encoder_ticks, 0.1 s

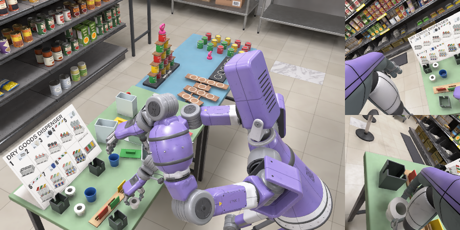R joints 106 10 -95 80 52 -52 45, 571 110 63, 0 0 -100, 81 59 0, 24, tips 15 19 124, 16 72 125, 6 44 68, -10 40 59. L joints 139 42 -51 85 74 -116 35, 519 242 528, 0 0 -100, -100 0 0, 96, tips 15 12 123, 21 -106 124, 4 -106 125, -13 -107 122. Torso joints 389. Base. Camera 276 923 1248, 13 -77 -63, -98 -19 3
3249,2167,968,2953,2642,1461,2564,24,15,19,124,16,72,125,6,44,68,-10,40,59,3633,2527,1469,3016,2886,734,2445,96,15,12,123,21,-106,124,4,-106,125,-13,-107,122,389,0,0,2048

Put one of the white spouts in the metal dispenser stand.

3281,2221,984,3029,2684,1425,2539,9,16,33,121,17,57,122,6,44,65,-10,41,56,3633,2527,1469,3016,2886,733,2445,96,15,12,123,21,-106,124,4,-106,125,-13,-107,122,389,0,0,2048
